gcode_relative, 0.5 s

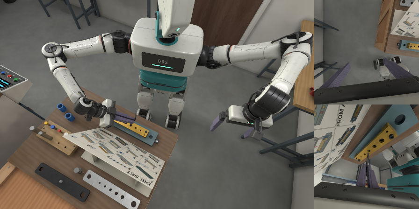R 379 -111 126, -18 71 -68, -97 -24 1, 6. L 407 330 298, 0 0 -100, 0 -100 0, 128. Base. Camera 678 58 910, -47 -6 -88, -19 98 4

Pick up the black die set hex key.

T1 G91 G1 X-0.5 Y-0.2 Z-9.1 A0.0 B0.1 C0.1 S0.0
